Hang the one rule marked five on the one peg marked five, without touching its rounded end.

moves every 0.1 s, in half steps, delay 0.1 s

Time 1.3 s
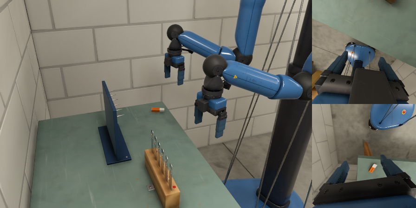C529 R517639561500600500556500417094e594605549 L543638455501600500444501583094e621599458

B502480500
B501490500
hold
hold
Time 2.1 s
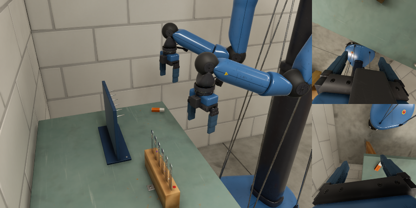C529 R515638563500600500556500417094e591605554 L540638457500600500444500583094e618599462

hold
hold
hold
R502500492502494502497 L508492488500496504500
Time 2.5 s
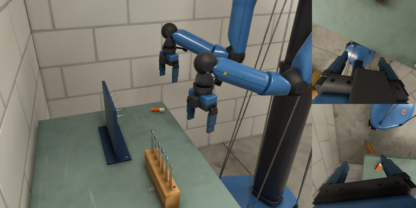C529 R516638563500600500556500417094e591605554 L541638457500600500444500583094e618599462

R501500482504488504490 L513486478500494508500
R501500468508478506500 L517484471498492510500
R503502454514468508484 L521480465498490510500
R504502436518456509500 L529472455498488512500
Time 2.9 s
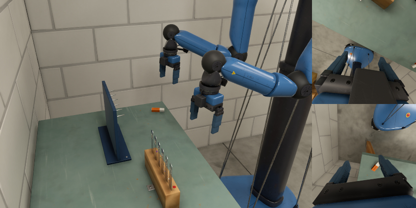C529 R516639556495600507569508428077e595604554 L544635451493600499439497579094e624601461

R506500422520446511492 L534466443497484516500
R505502416520440515500 L538462435497480516500
R503502414520438515493 L540460433497478516500
R503502412520438515500 L540460433495478516500
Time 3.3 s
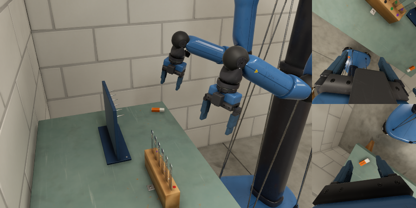C529 R517639535477596518592528473062e600604558 L553625436479598494428489569094e633603459

R501502410521438517493 L540460433494478514500
R501502408521438519500 L540460433494478512500
R503500404521438519492 L540462433494478512500
R503500400521438521500 L540460431492476512500
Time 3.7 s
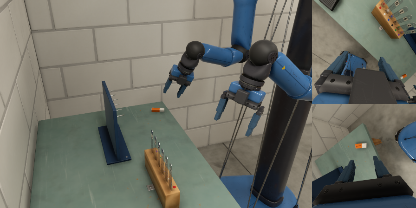C529 R517639517457588518590540517047e598604561 L561617423472595488420484558094e639604459

R503500396521438523493 L542460431492476512500
R505500394523440525500 L542460433492478510500
R504500388523442527493 L538462437492478508500
R502500384525444527500 L530470449492482508500
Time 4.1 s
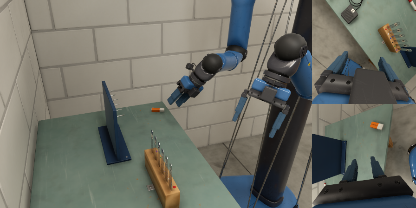C529 R519639494435575508563548561033e593604559 L570608408467592477413479544094e641604458

R502498380527444529493 L523478459494486506500
R504498378529446531500 L519482467496488504500
R504498376529450531500 L515484474496490502500
R502498374531454533500 L510490486
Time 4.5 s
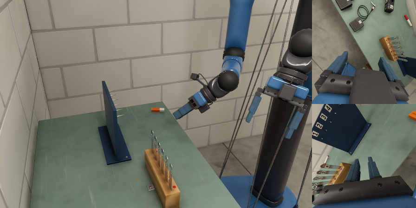C529 R520639463417555491516538591026e589604548 L575604400466589470410478536094e641604456

R502498376533454533500
R502498380533458531500
R500498388533462529500 L500500500
R499498404529468523500 L500500500500500502500
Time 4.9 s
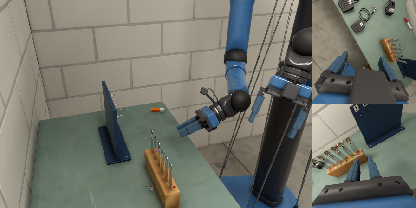C529 R521638440411540478484516597026e586601530 L575604399466589470409478536094e641604456

R500500424525476517500
R498500450516484513500 L500500502500500500500
R497498472510490508500
R498498488
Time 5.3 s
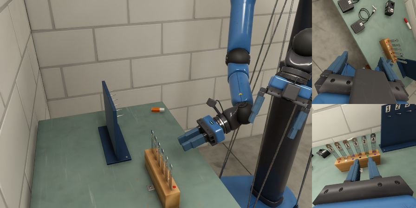C529 R521638427411534471469500595026e585598521 L575604399466589470410477536094e641604456

hold
R498500502500500500500
hold
R500500500
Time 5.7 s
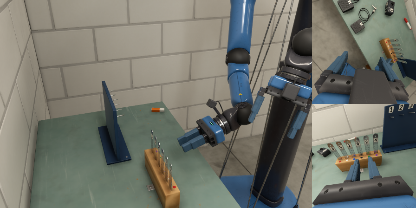C529 R521638427411534471469500595026e585598521 L575604400466589470410477536094e641604456

hold
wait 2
R494504496
R488508490
R477514481
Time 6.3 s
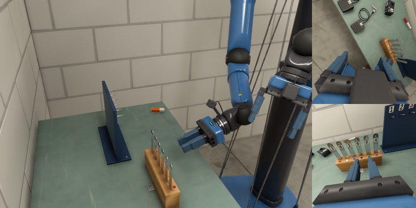C529 R520639426411534471469500595026e584597519 L575604400466589470410477536094e641604456

R465520473500498500500
R455520469
R451518470
R455510477
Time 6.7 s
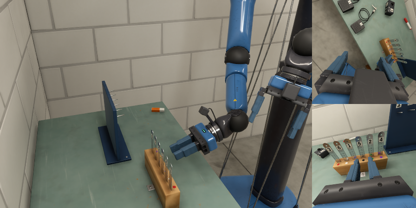C529 R511643420411534471469500595026e579592508 L575604400466589470410477536094e641604456

R466504485
R474500491
R480498495 L502498500
R482498495500498500500
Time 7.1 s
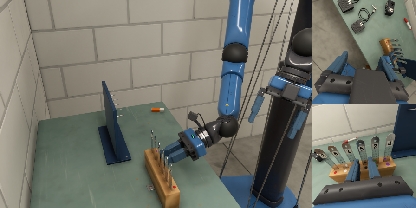C529 R504644417411534470468500595026e576588503 L575604399466589470410477536094e641604456

R480498495500498500474 L500500500
hold
hold
R502500500
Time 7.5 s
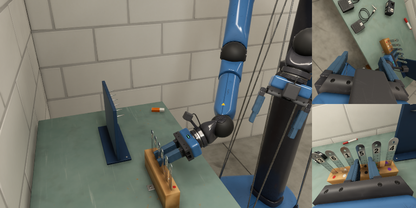C529 R501644416411534470468500595026e574587502 L575604399466589470410477536094e641604456

hold
hold
hold
hold
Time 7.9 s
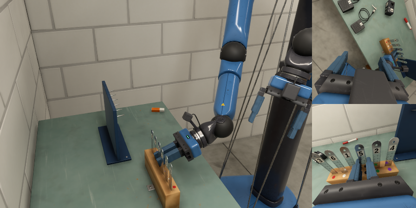C529 R501644416411534470468500595018e574587502 L575604399466589470410477536094e641604456

R502490500
R502476500
R502458500
R502444500
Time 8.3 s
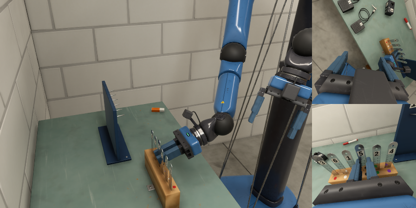C529 R501639416411534470468499595018e575589505 L575604399466589470410477536094e641604456

R502438500
R502438500
R508444504
R514454510
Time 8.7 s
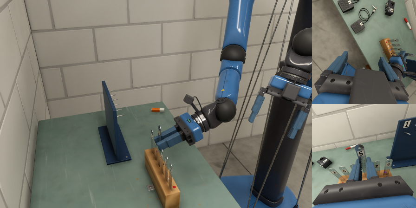C529 R502625417411534469467500595018e577592510 L575604399466589470410477536094e641604456

R525472521
R533486533
R525496545
R508500558500502500500
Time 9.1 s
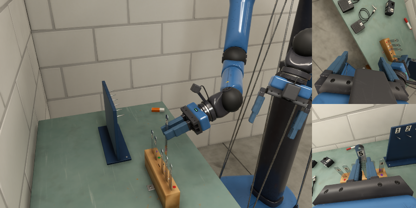C529 R508622423411534469467500595018e581597519 L575604399466589470410477536094e641604456

R488504574
R473504587
R461506595
R453506598
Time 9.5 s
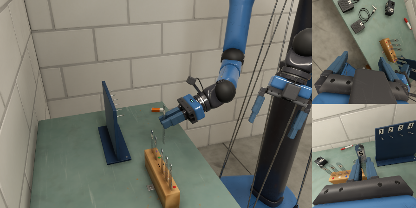C529 R503623442411535470468500595018e583602534 L575604399466589470410477536094e641604456

R447506596
R443506592
R437506586
R433506584
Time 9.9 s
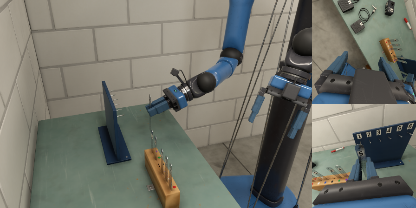C529 R488625465411535470468500595018e586604547 L575604399466589470410477536094e641604456

R433506582
R432504578
R440506570
R452504558
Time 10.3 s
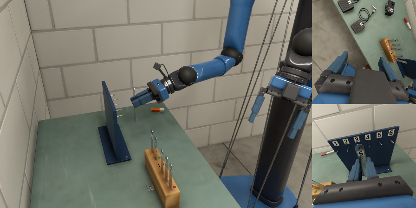C529 R475626479411534470468500595018e587604550 L575604399466589470410477536094e641604456

R469502539
R483500523
R492500510
hold
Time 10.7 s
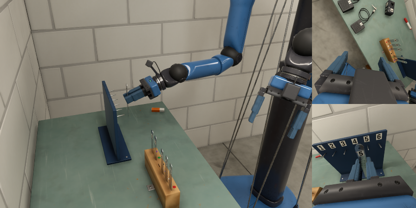C529 R470626485411534470468500595018e586604551 L575604399466589470410477536094e641604456

hold
R500500500
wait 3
R496506502
R492516506
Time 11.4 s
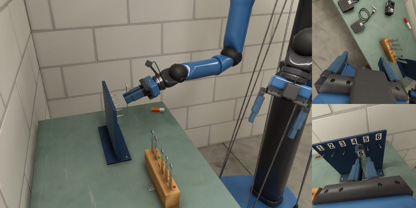C529 R469627486411534470468500595018e586604551 L575604399466589470410477536094e641604456

R484528508
R476536511
R474534509
R474526505
